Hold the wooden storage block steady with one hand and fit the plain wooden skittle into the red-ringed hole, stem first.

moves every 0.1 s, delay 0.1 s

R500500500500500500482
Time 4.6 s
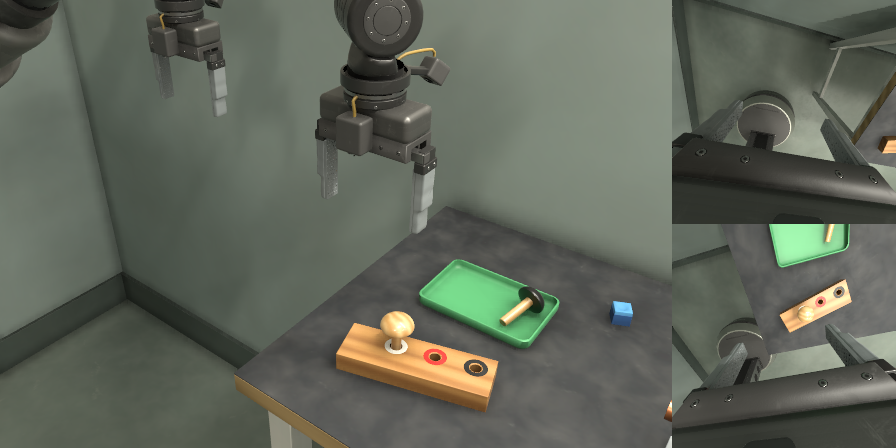C532 R513594401500600500579500438110e501496348 L448595481500600500579500439110e388497483

R502500499501497500500 L500500500500488500500
R504501497502492500500 L500500500500470500500
R508502495503487501500 L500500500500456500500
R511503493504483501500 L499500500500452500500
R513503492505481501500 L500500500500451500500
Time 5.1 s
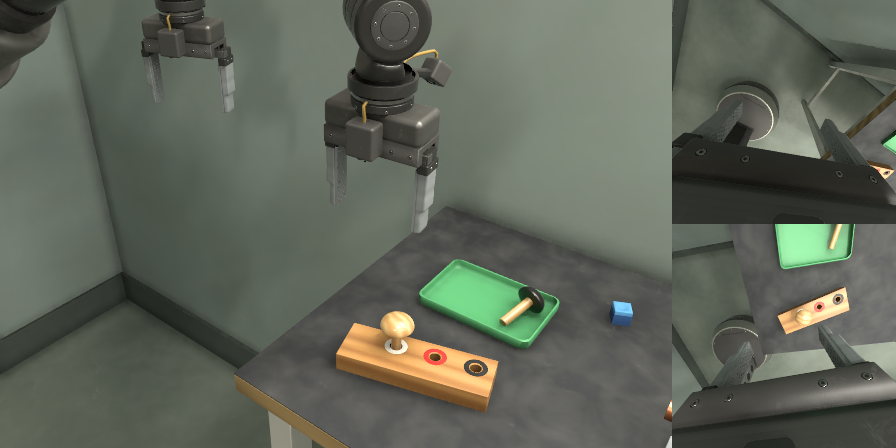C532 R515595400499600503586502449092e501497345 L448595481500600500597500476110e388499485

R512503491506480501500 L500500500500451500500
R512503491505480501500 L500500500500451500500
R512503492505480501500 L499500500500451500500
R513503492505480501500 L500499500500451500500
R512503492505480502500 L500500500500451500500
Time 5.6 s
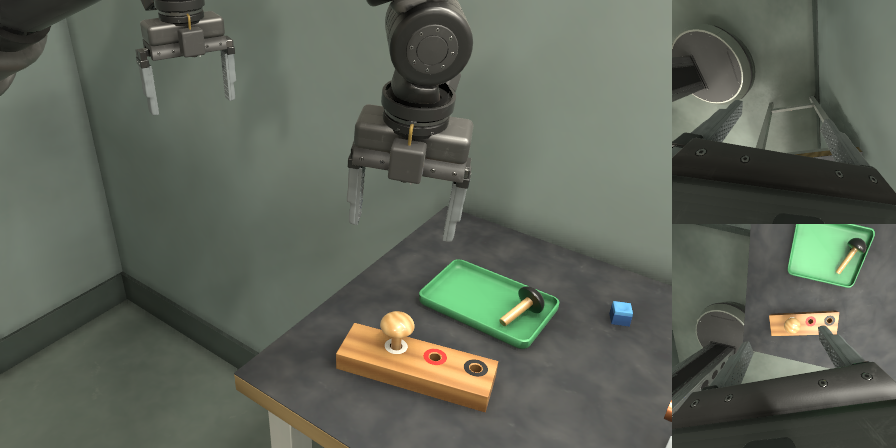C532 R522597396494599511598508481092e501501337 L448594481500600500583500556110e388505490

R512503491505480501500 L500500500500451500500
R512503492505480501500 L499500500500451500500e501505503
R512503492505480501500 L499500500500451500500
R512503491505480501500 L499500500500451500500e500499499
R512503491505480501500 L500500500500451500500
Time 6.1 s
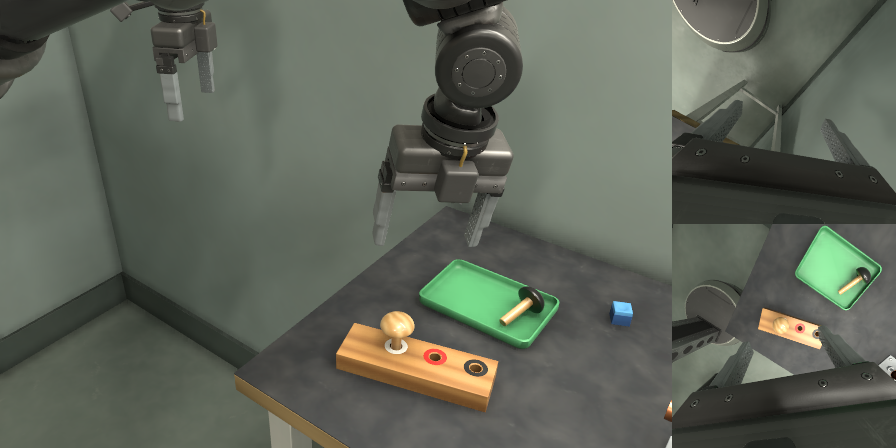C532 R528598392487598516598510516092e501504334 L448595481500600500513500599110e388509492

R512502491505480501500 L500499500500452500500e501498498
R512502491505480501500 L500500500500451500500e501499499
R512503491505480501500 L499500501500451500500e500498499
R512503491505480501500 L499500500500450500500e500500500
R512503491506480501500 L500500500500450500500e500500500
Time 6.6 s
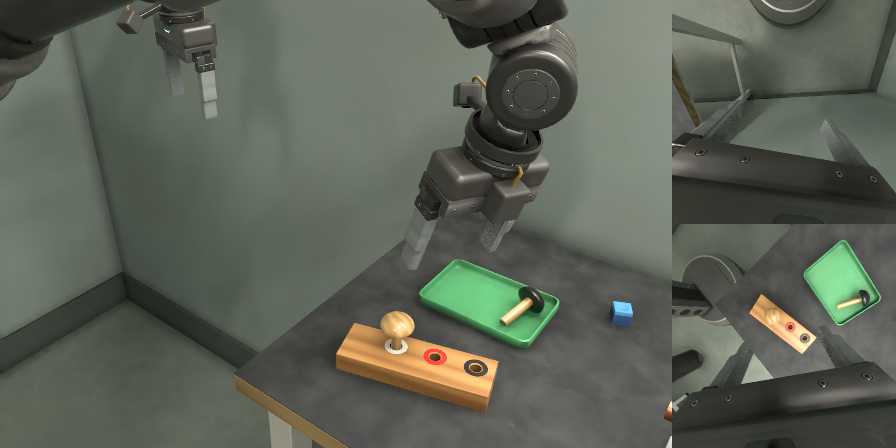C532 R534600387479596519586510549092e502505337 L448595481500600500435500576110e388509492

R512503491506480501500 L500500500500451500500e501501500
R511503490505480501500 L500500500500451500500e501501500
R512503490505480501500 L500500500500451500500e500499499
R512503490505480501500 L499500500500451500500
R512503491505480501500 L499500500500451500500e500499499
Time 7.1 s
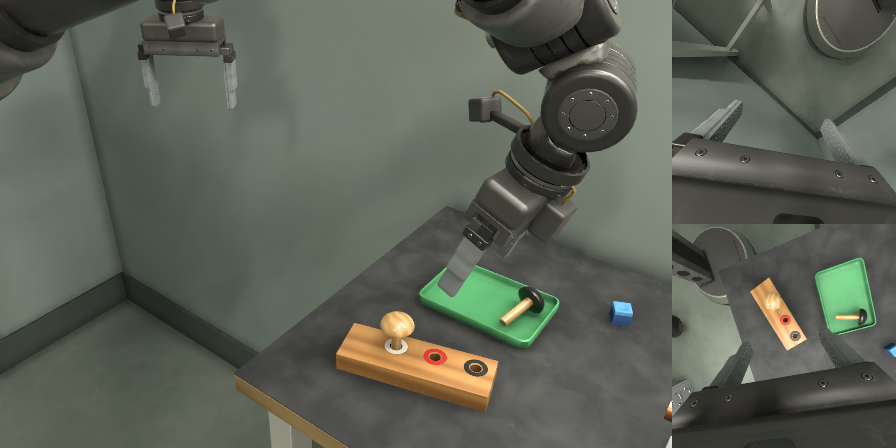C532 R540601383470593519564505577092e504505344 L448595481500600500400500502110e388509492

R512502491505480501500 L500500500500451500500e500498499
R510502492504483501500 L500499500500451500500e500497498
R508502493503486501500 L500500500500451500500e499501501
R505501495502492501500 L499500500500462500500
R502500498501496500500 L499500501500481500500
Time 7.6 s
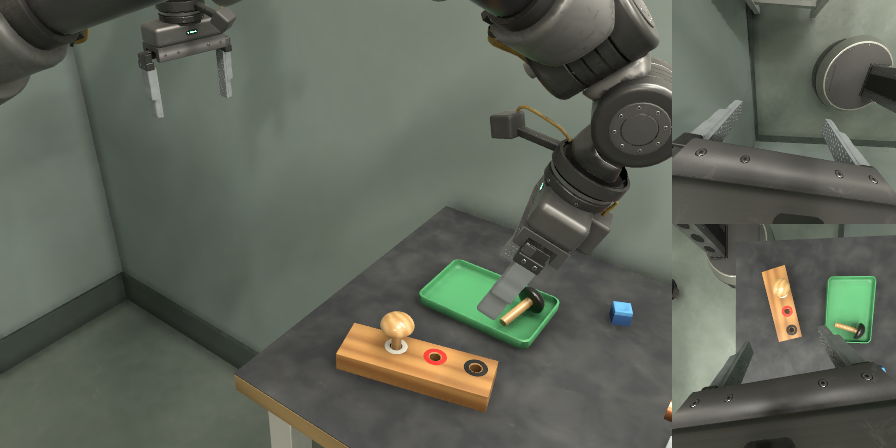C532 R545602379462591515539501592092e507508354 L448595481500600501431500428110e388509492

hold
hold
hold
R500502500 L500502500
R500509500e500509499 L500509500e500506499
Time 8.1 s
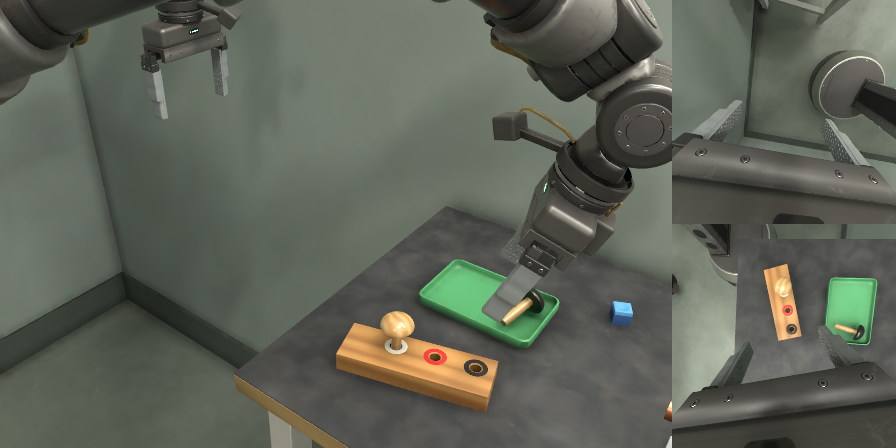C532 R545602379462591515537500593092e507509355 L448595481500600501438500421110e388509492

R500518500e500518499 L500518499e500515499
R500526500e501525499 L500526500e500523500
R500525500e501524499 L500525500e500524501
R500522500e500522499 L500523500e500522500
R499521501e500522499 L499522500e500522500
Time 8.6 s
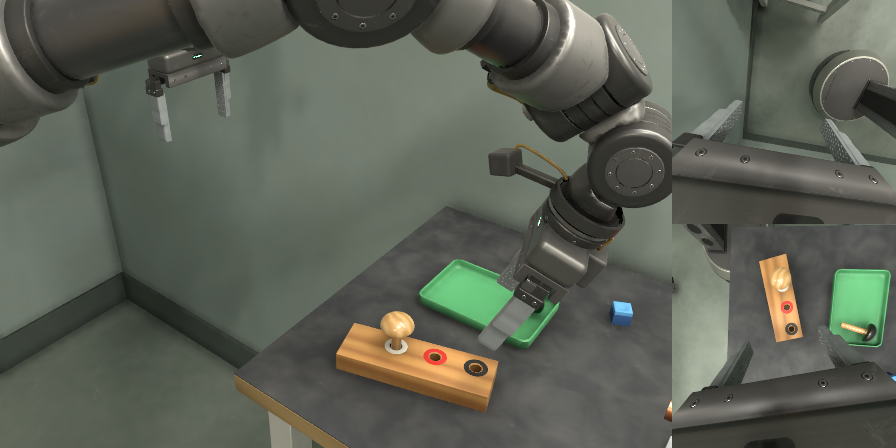C532 R546613378462591515538500593092e507517354 L448605481500600500438500422110e389517492

R499521500e500521500 L499521500e500522500
R500516500e499518500 L500516500e499518499
R500508500e498510500 Le499510498
hold
R499499500 L499499500
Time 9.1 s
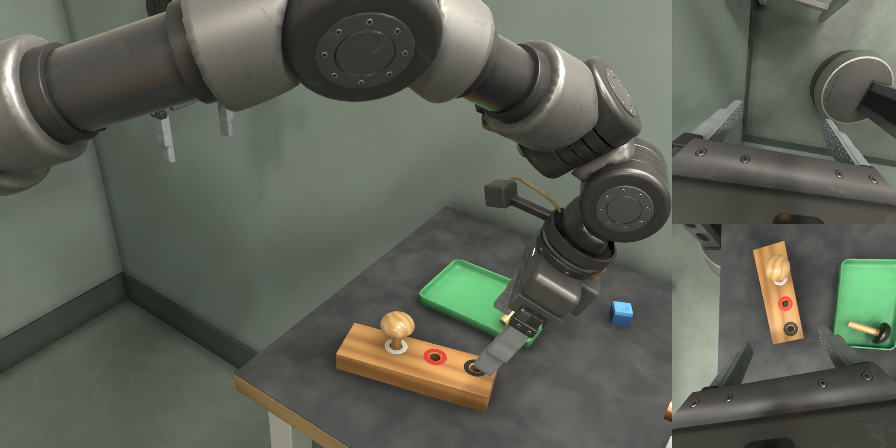C532 R546620379462591515538500593092e507526354 L448612481500600500438500422110e389526492

hold
hold
hold
hold
hold
hold
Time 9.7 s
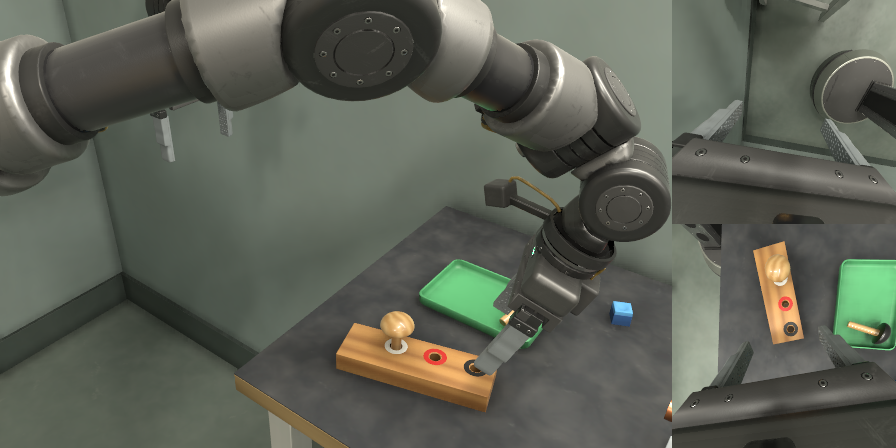C532 R545620379462591515537500593092e507526354 L448612481500600501438500422110e389526492

hold
hold
R498512501
R497525502
R495536502
R495539502
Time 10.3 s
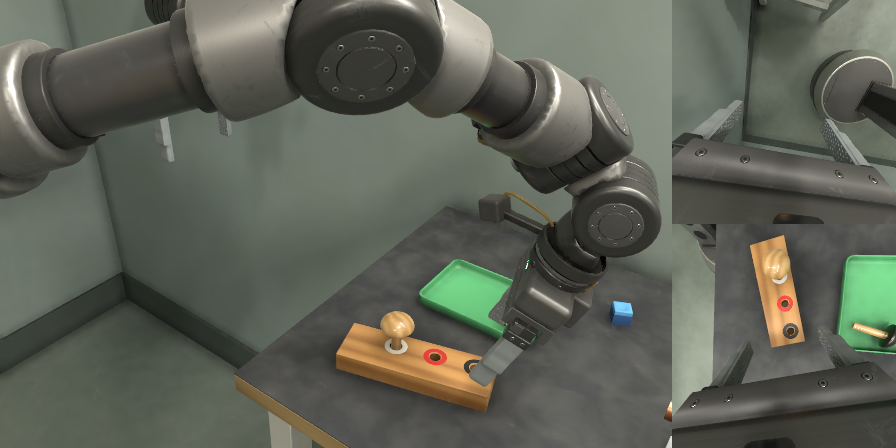C532 R545626379462591515537500593092e508529354 L448612481500600501438500422110e389526492

R495534502
R496525502
R498513501
hold
hold
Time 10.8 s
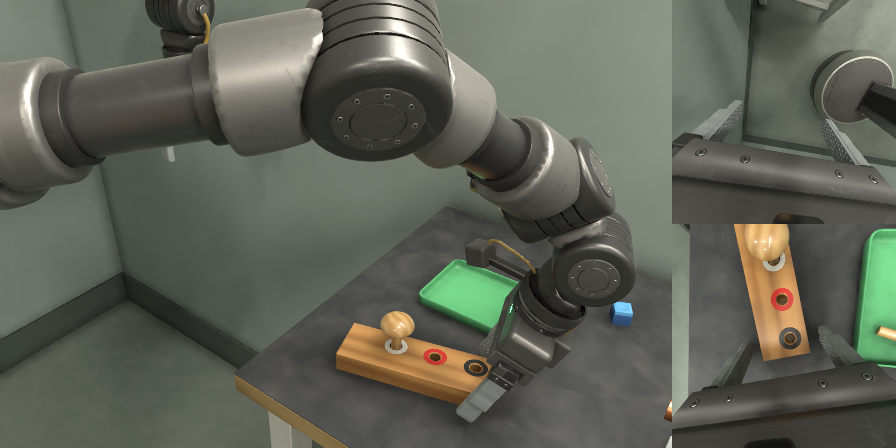C532 R543639380462591515537500593092e510537354 L448612481500600501438500422110e388526492

R500499500500501500460
R499499500500500500460
R499500500500500500460
R500500500500500500460
R500500500500500500460
R500499500500500500460
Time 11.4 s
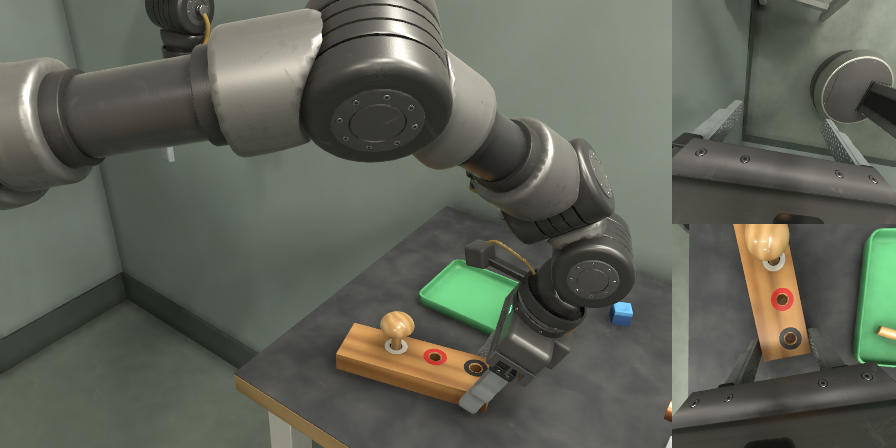C532 R543639380462591515538500593060e510538354 L448612481500600501438500422110e389526492

R499499500500500500490
R500499500500500500490
R500500500500500500490
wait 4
R499486500 L498497499499499499460
R498471502 L496493498498499498460
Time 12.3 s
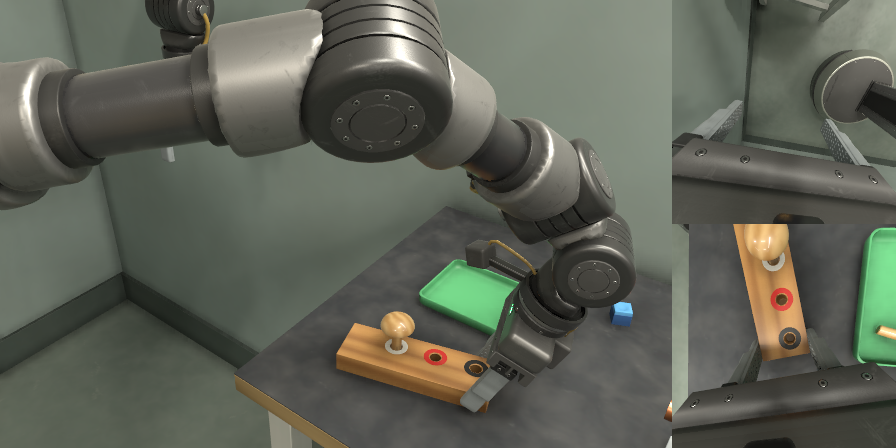C532 R543639380462591515538500593059e510538354 L448612481500600500438500421110e389526492

R490457509501501500500 L493488496498500497460
R480454516500502500500 L491485495498500497500
R468465526500503501500 L490483494497500496500
R460480533500504501500 L490481493496500496500
R454492538500504501500 L489479492496500496500
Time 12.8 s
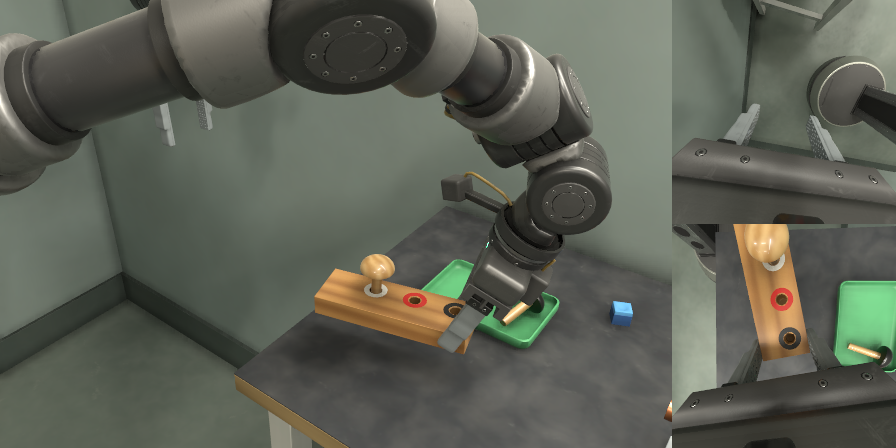C532 R534621387464592516541500591059e506524350 L444606479505600497439501421066e383523497

R454495538500504501500 L488479492496500496500
R453495539501504501500 L488478492496500495500
R453495539501504501500 L488479492496500495500
R453495540501504501500 L489478491496500495500
R454496538501504502500 L489480490495501495500
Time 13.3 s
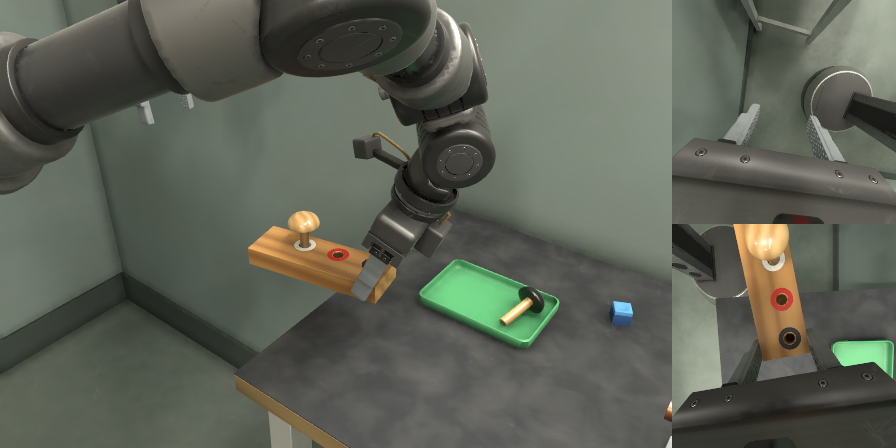C532 R512619405466592519547500588059e503520346 L439595475513599490439501421066e373518504

R454497539501505502500 L493484487495500495500
R453497539501505501500 L498491484496500496500e492498505
R453496540500504501500 L505502484497500497500e502502499
R454496539501504501500 L509510487
R453496540501504501500 L510513491
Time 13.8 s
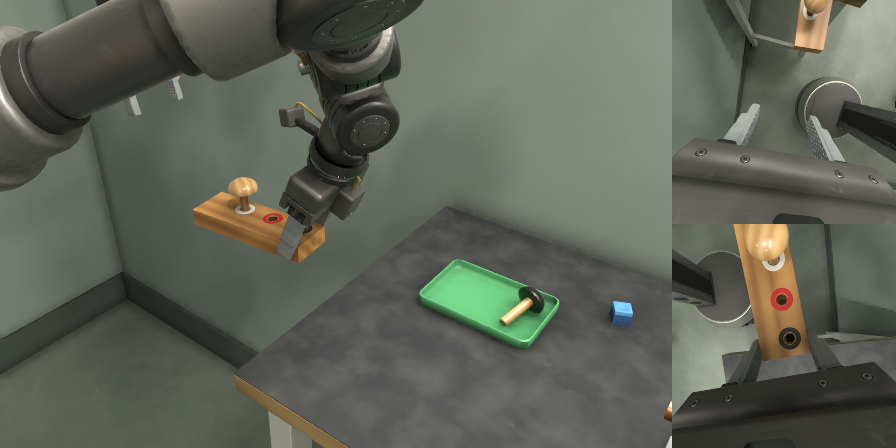C532 R489618424467592521554500584059e504519354 L438591468520597484439500421066e368517507

R454497539501504501500 L509512493
R453496539500504501500 L506508495
R456497537500504501500 L504505497
R464497530501503501500 L502503498
R474498521501502501500
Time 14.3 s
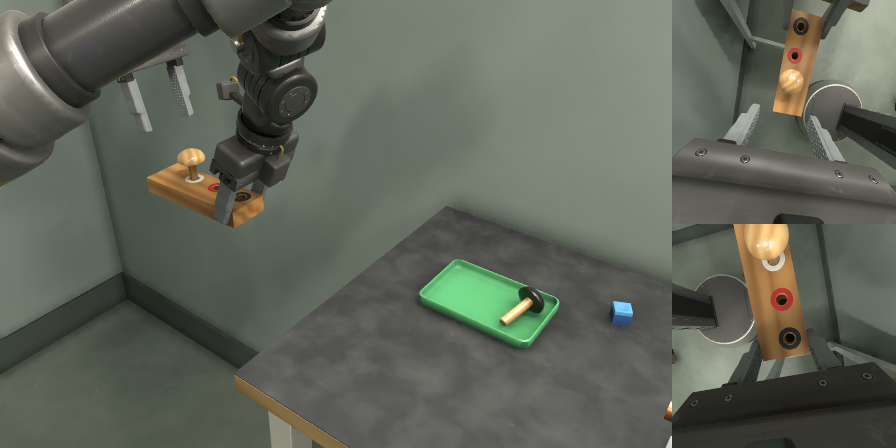C532 R467617442469592523560500580059e501515373 L441595465520597484439500421066e373520506

R486498512
R493499506501501501500
R497499503
hold
hold
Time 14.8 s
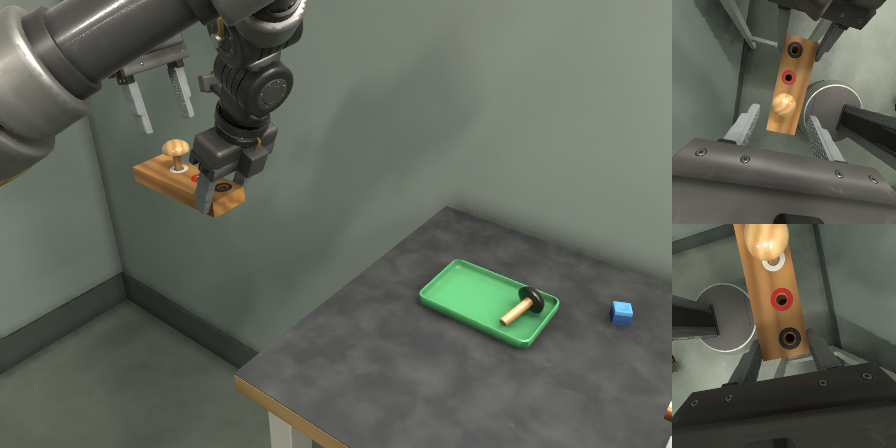C532 R461616447469592525562500579059e499514381 L442596465520597484439500421066e373520505

hold
hold
L502512498
L505524496
L506529495500501500500
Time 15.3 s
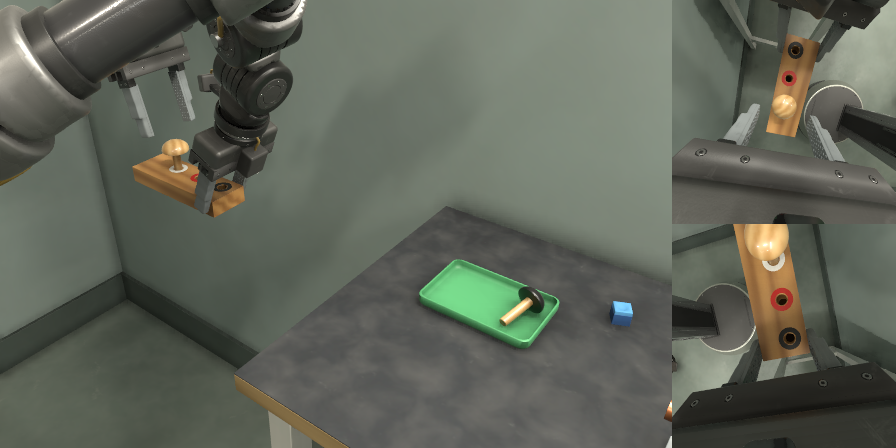C532 R461616447469592525562500579059e499514381 L442599465520597484439500421066e374521506

L506525496500501499500
L503518497
L501510498
hold
hold
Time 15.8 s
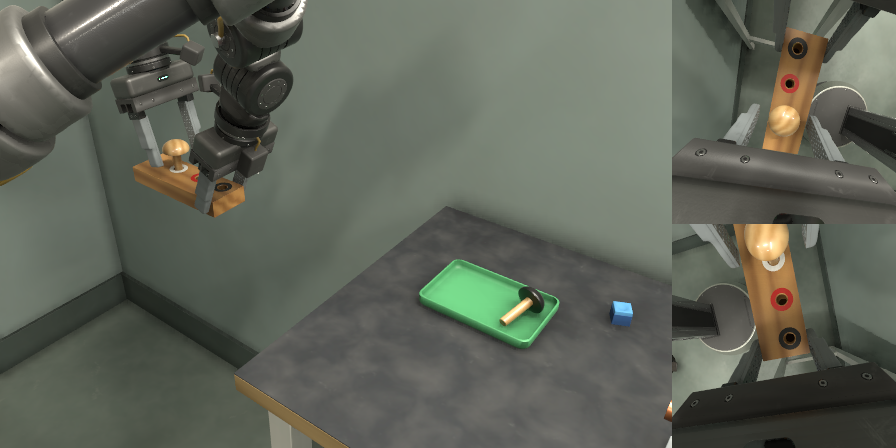C532 R461616447469592525562500579059e499514381 L444608463521596484438500422066e378529506

L500500500
L500500500500500500460
L500500500500500500460
L500500500500500500460
L500500500500500500460
L500500500500500500460
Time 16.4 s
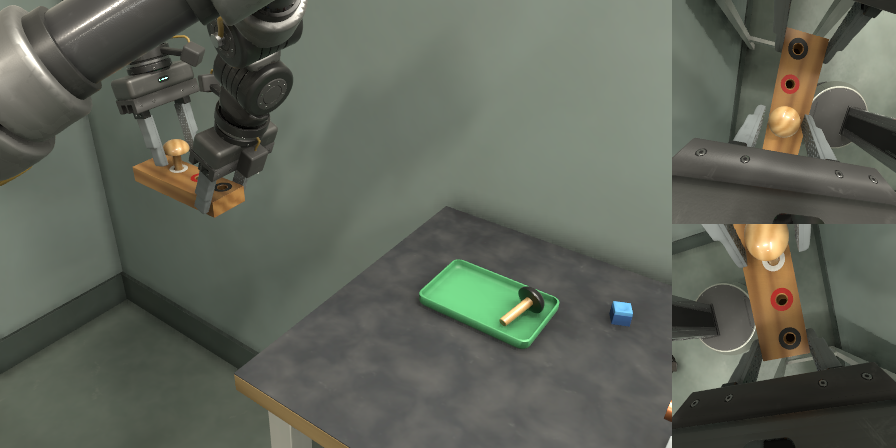C532 R461616447469592525562500579059e499514381 L444608463521596484438500422045e378529506

R500499500501500501500 L499500500500500500490
L499500500500500500490
L499500500500500500490
hold
hold
hold
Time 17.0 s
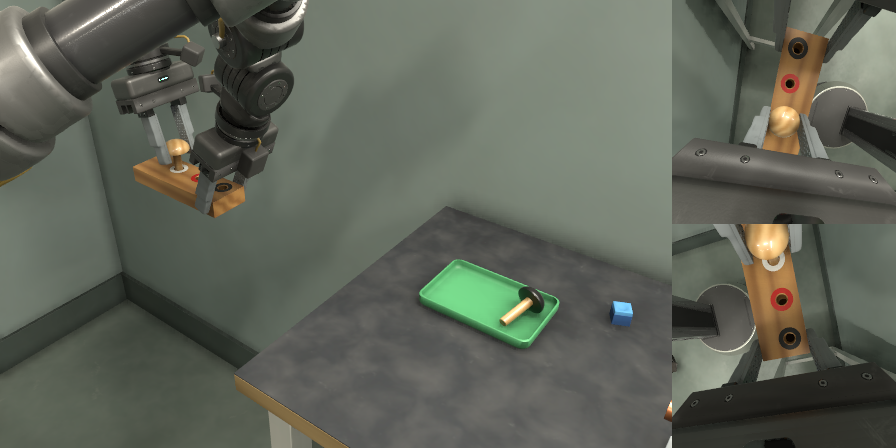C532 R461616447468591525562500579059e499514381 L444608463521596484438500422038e378529506

hold
L500492499
L500485499
L500479499
L502479498
L509484492
L517490486
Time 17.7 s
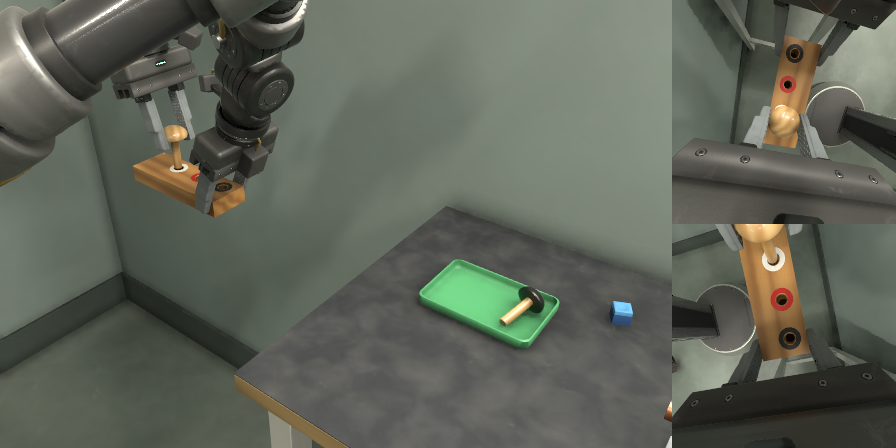C532 R461616447468591526562499579059e500514380 L444601463521596484438500422038e377525505

L521497482e518494477
R500500499 L521501483e518498478
L514505488
L506508495
L501507500
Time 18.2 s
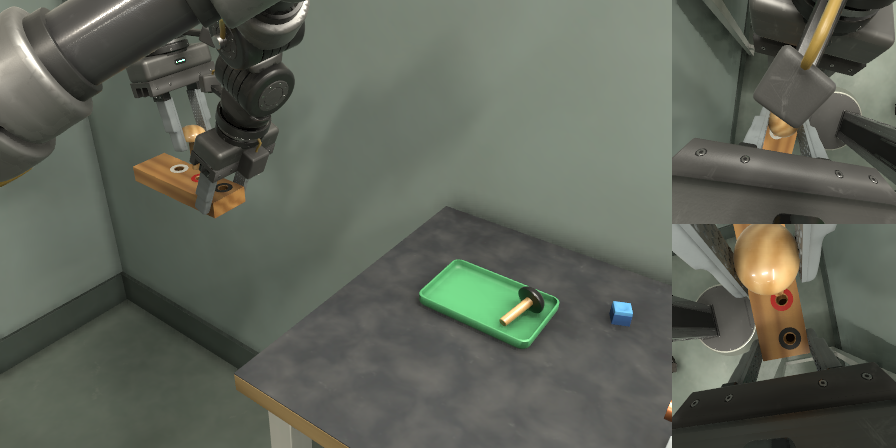C532 R461616447468591525562500579059e500515381 L453600456520597484438500422038e384523496

L500504500
hold
hold
L500500500
hold
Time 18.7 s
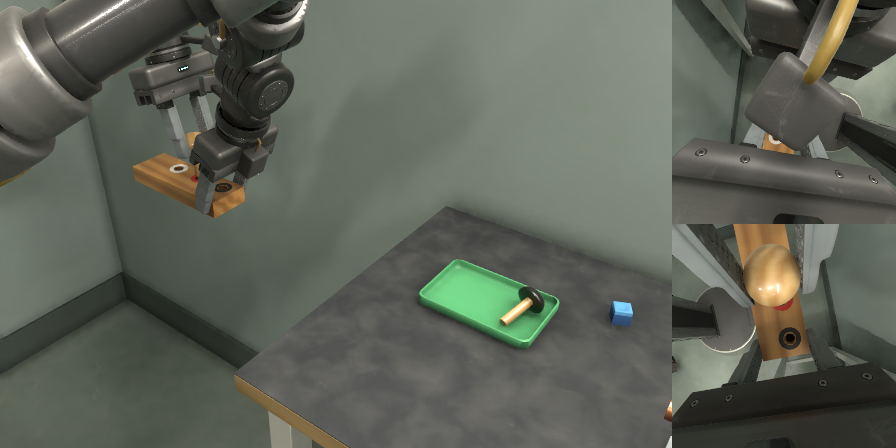C532 R461616447468591525562500579059e500515381 L454602455521596484438500422038e385525496

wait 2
L500501500
L500502500
L500503500
L500504500
L499507500
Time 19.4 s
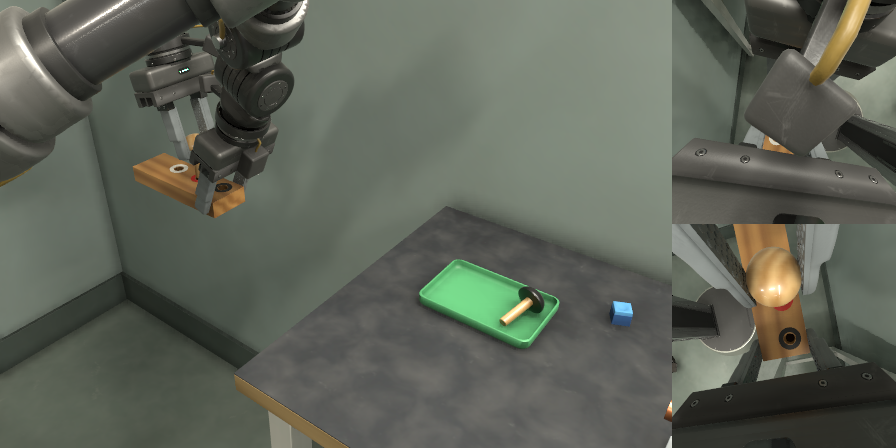C532 R461616447468591525562500579059e500515380 L454603456521596484438500422038e385525496

L499508500
L500509500
L500509500
L500508500
L499506500
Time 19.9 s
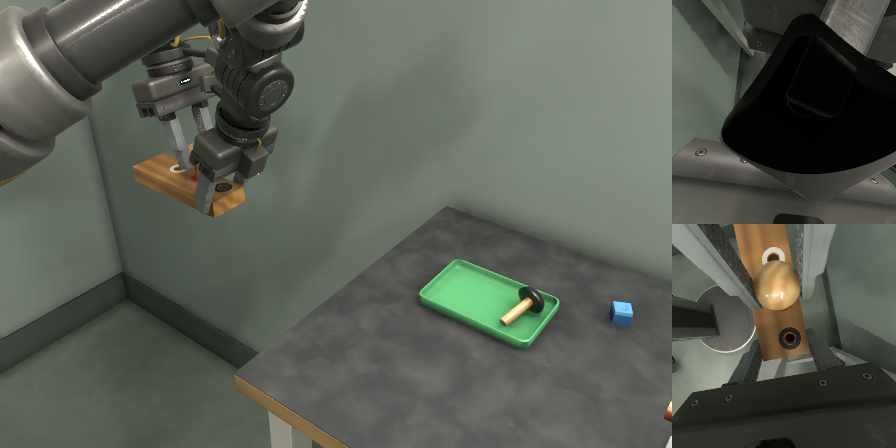C532 R461616447468591525562500579059e500515381 L454607456521596484438500422038e386528496

hold
hold
hold
L500500500500500500529
hold
hold
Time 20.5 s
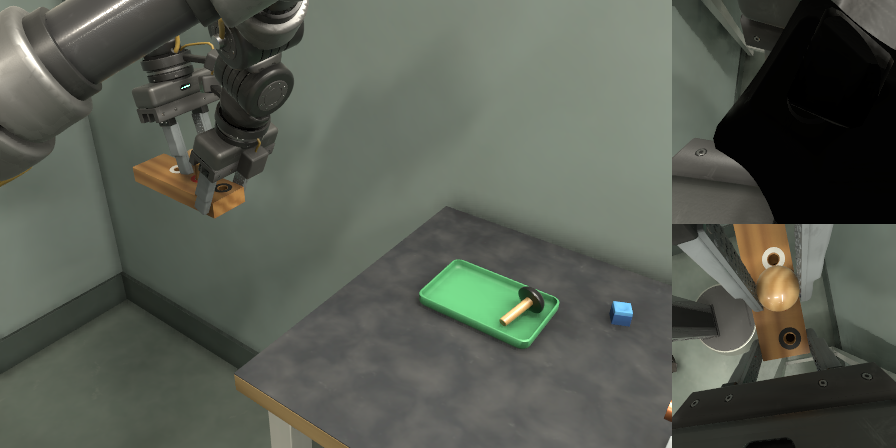C532 R461616447468591525562500579059e500515381 L454608456521596484438500422038e386529497

hold
hold
hold
L499498500
L497489502
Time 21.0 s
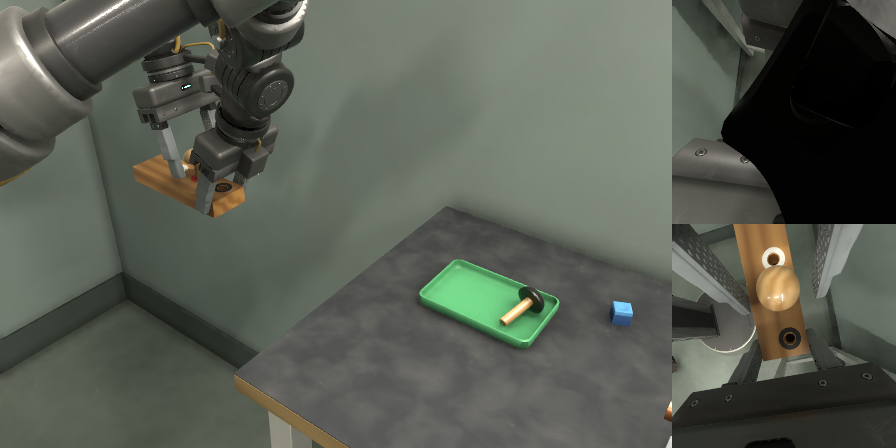C532 R461616447468591525562500579059e500515381 L454608456521596484438500422067e386529497

L495478504
L493467506
L492462506
L492466505
L494475504
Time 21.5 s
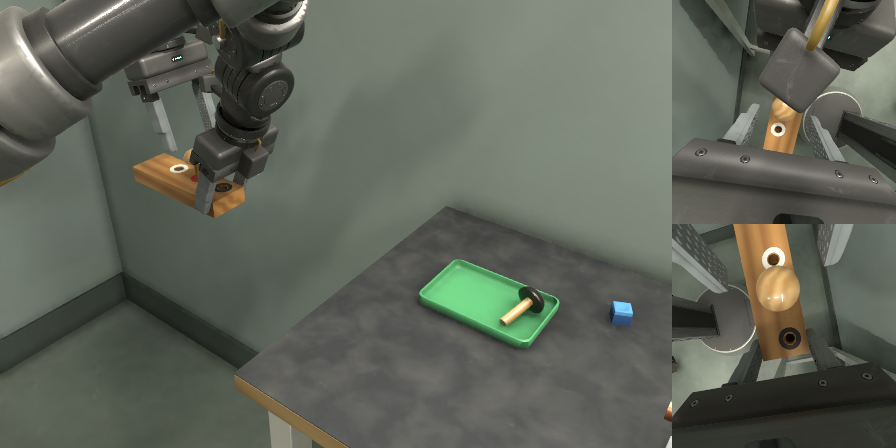C532 R461616447468591525562500579059e500515381 L451597458521596484438501422067e382522498

L497486502
hold
hold
hold
R509499492500499501500 L499500500
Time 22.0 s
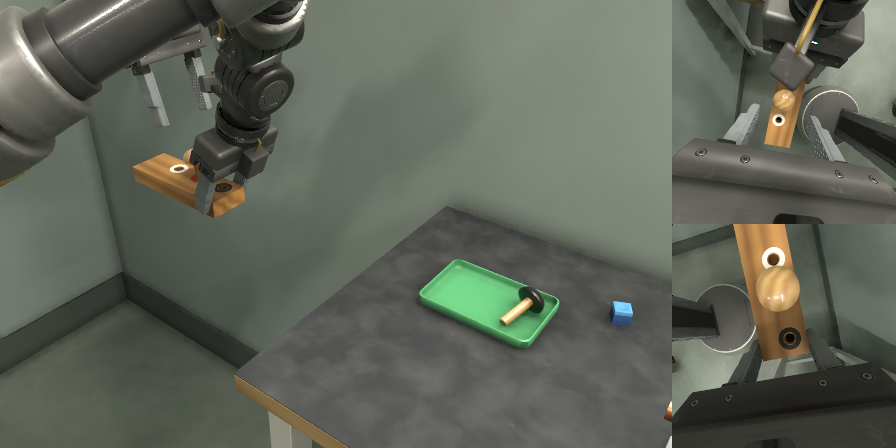C532 R461616447468591525562500579059e500515381 L450590459521596484438500422067e379518498

R520500483500498500500
R532501473500497500500
R539501467500496500500
R543501464500496501500
R543501464500496500500
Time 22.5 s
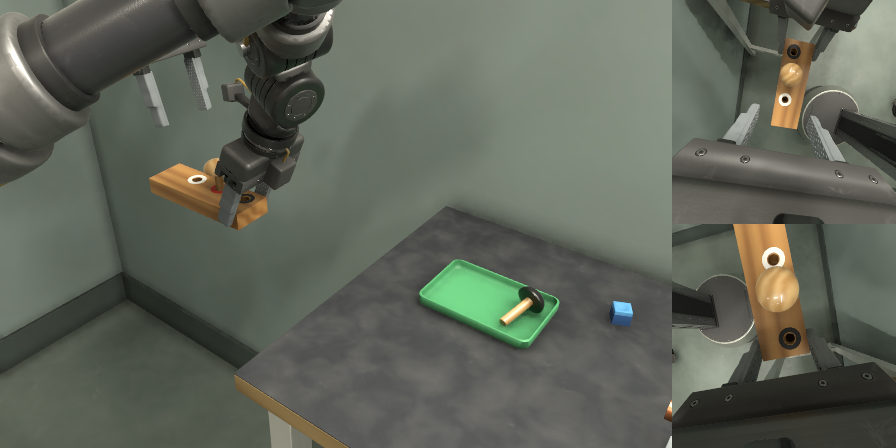C532 R472617438467591524558500581059e502516369 L450590459521596484438500422067e379518498

R543502464500496500500
R543502464500496500500
R544502463500496500500
R544501463500496500500
R544501463500496500500
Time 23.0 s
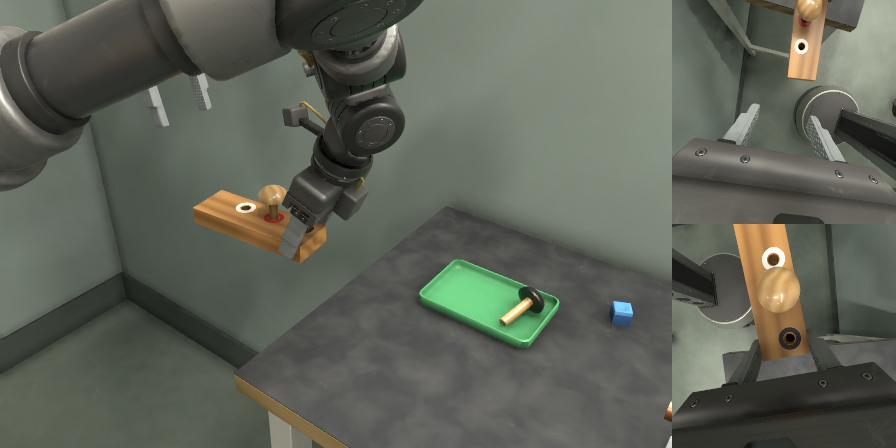C532 R494618420465591521552500585059e504519352 L450590459521596484438500422067e379518498

R543501464500496500500
R544502463500496499500
R544502463500496499500
R544502463500496500500
R544501464499496500500
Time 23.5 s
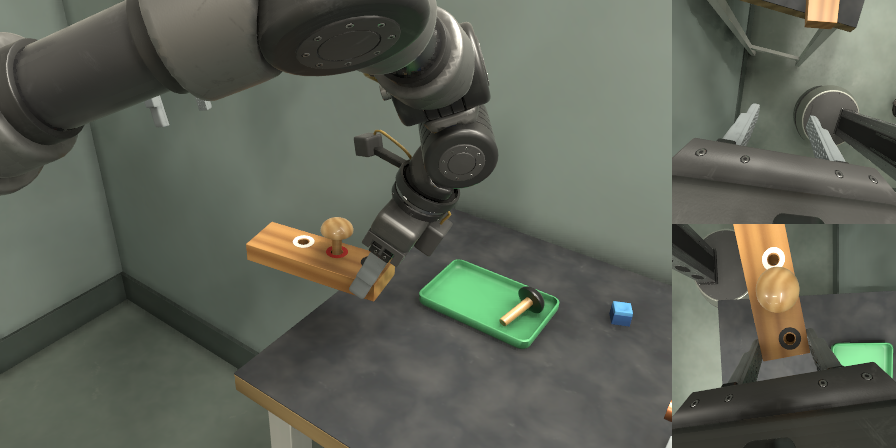C532 R516619402464591519546500589059e503520345 L450590459521596484438500422067e379518498

R544501464499496500500
R543503465500496499500
R540511466500497499500
R536521470500497500500
R524533480
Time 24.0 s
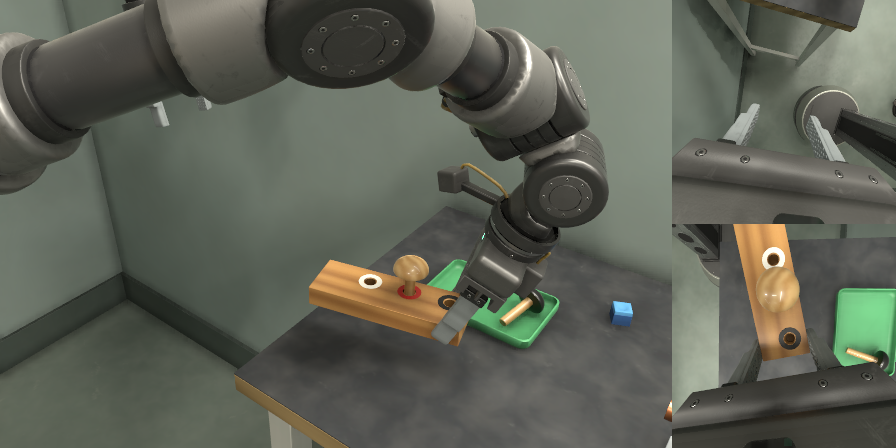C532 R537621385462591517540499592059e505523350 L450590459521596484438500422067e379518498

R511538492
R502532499500500499500
R499521500
R499512500
R499509500
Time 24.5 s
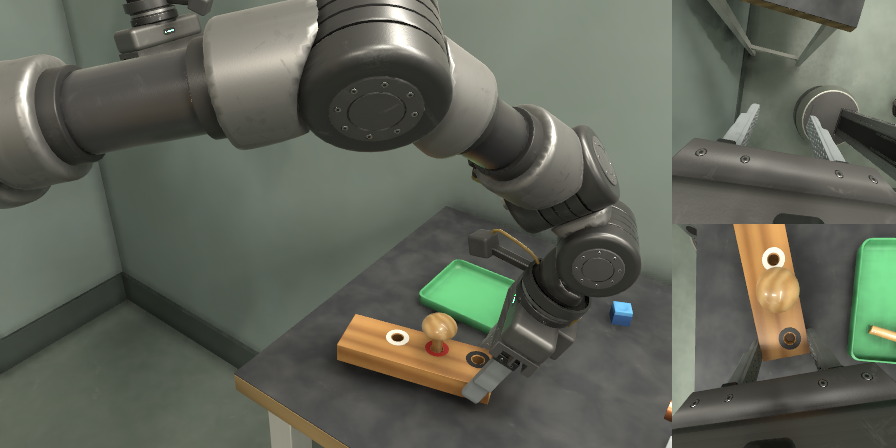C532 R543636380462591516538500593059e510536354 L450590459521596484438500422067e379518498

R500505501
hold
hold
hold
hold
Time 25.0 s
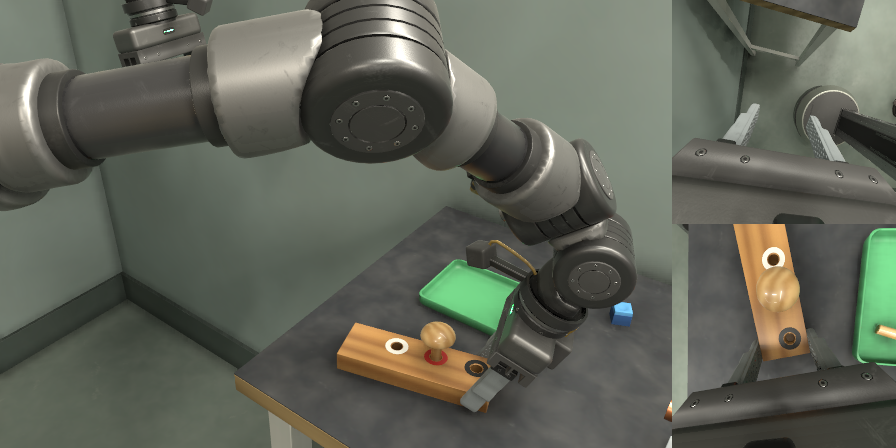C532 R543639380462591516538500593059e510538354 L450590459521596484438500422067e379518498

R499500500500500500533
hold
hold
hold
hold
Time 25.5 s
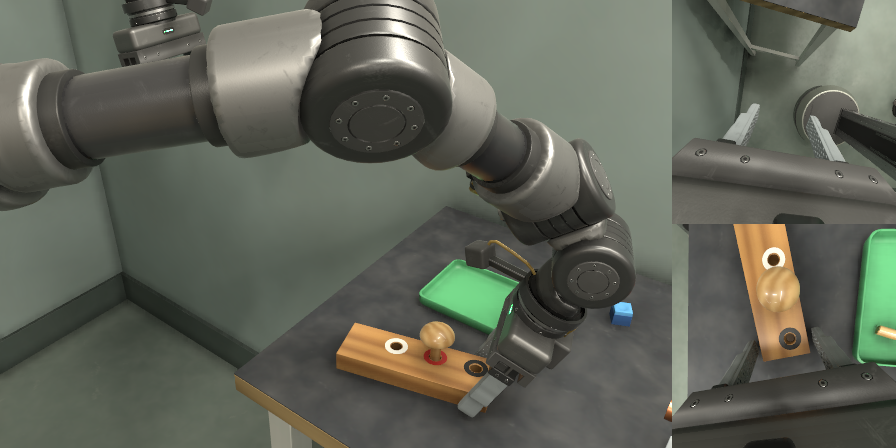C532 R543639380462591516538500593082e510538354 L450590459521596484438500422067e379518498

hold
R500498500
R501490499
R503480499
R504469499
R505461498
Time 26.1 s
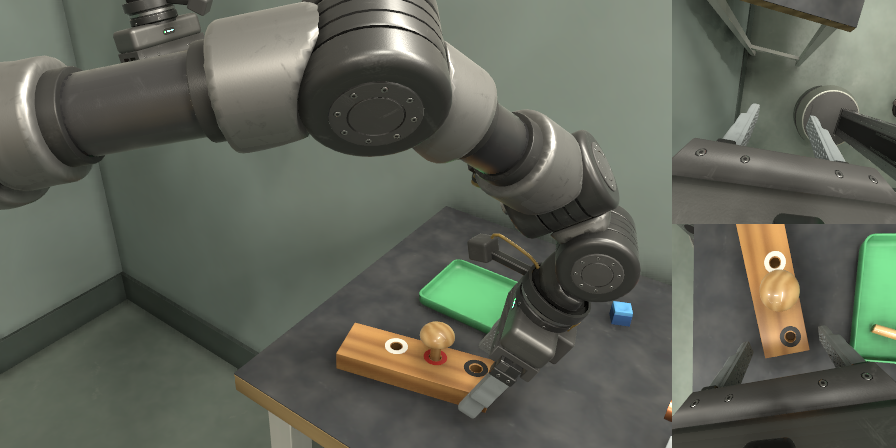C532 R543635379462591516538500592092e510535353 L450590459521596484438500422067e379518498

R504457498
R503458499
R502466499
R502476499
R501487499
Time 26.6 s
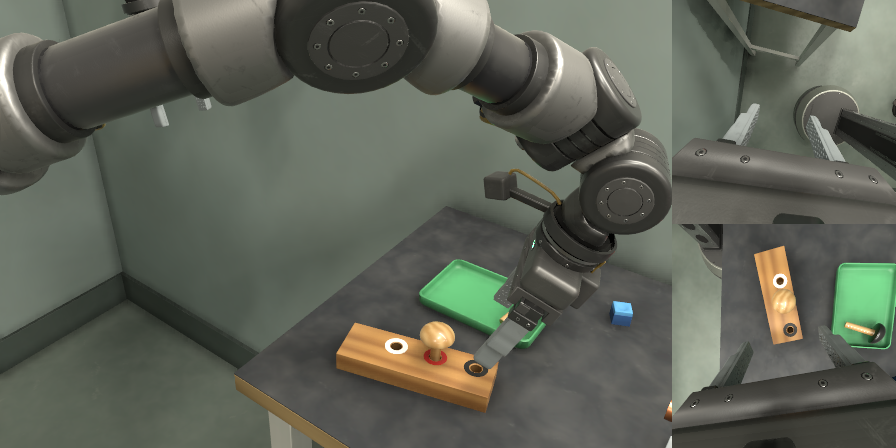C532 R545616379463591516538499592092e506524354 L450590459521596484438500422067e379518498

hold
hold
hold
hold
hold
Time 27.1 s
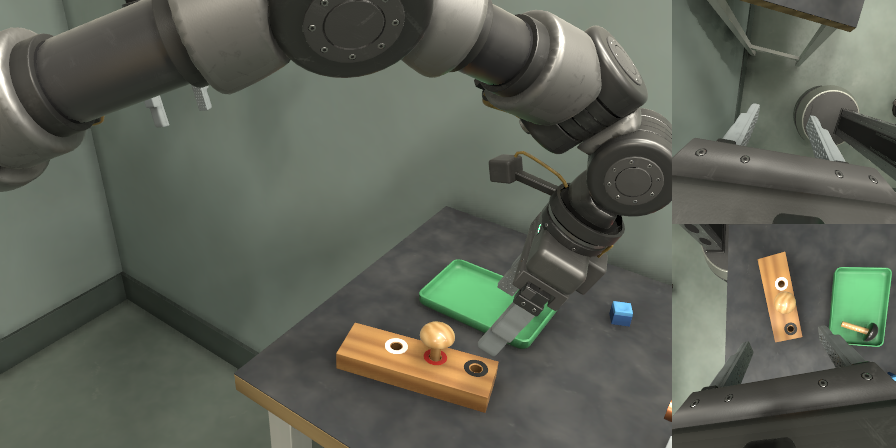C532 R546613378462591516538500592092e505522354 L450590459521596484438500422067e379518498

hold
hold
hold
hold
